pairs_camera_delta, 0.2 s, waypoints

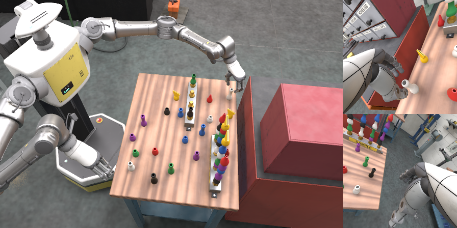R -280 191 992, 0 55 83, 88 40 -26, 104, tips 9 -10 133, 25 112 135, 7 113 135, -11 113 131. L 323 -144 1406, 0 56 83, -69 -60 40, 41, tips 14 -22 134, 26 -79 135, 6 -79 135, -11 -43 71. Base. Camera 1196, 0 -55 -83

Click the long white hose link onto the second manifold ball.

R: position x=+0 y=+0 z=+0 rotation rx=+0.1 ry=+0.0 rz=+0.0 | L: position x=+1 y=+10 z=+16 rotation rx=+0.5 ry=-0.1 rz=+0.0 grip=+1 thumb thumb_x=+0 thumb_y=+0 thumb_z=+0 middle middle_x=+0 middle_y=+0 middle_z=+0 ring ring_x=+0 ring_y=+0 ring_z=+0 | base forward=+0 left=+0 turn_left=+0.0
